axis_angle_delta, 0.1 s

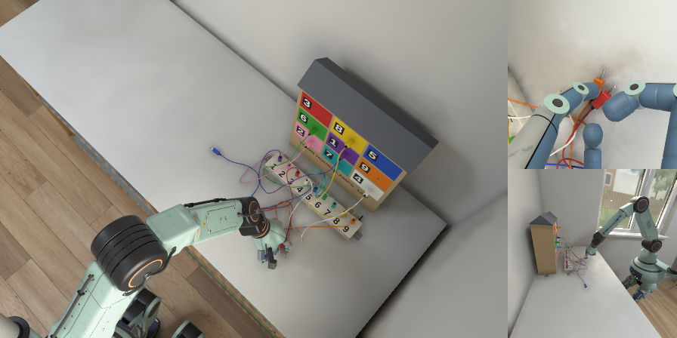R 475 -231 27, 16 -48 -86, -26 83 -50, 10, tips 0 0 147, 17 10 108, -16 10 108. Base. Camera 191 -310 1284, 32 21 -92, 58 -81 1

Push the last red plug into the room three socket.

position: -2.3 -0.3 -0.7; rotation: 0.14 0.89 -0.44 0.2; gripper: 1.0; index: 0.0 0.0 0.0; middle: 0.0 0.0 0.0
base: 0.0 0.0 0.0
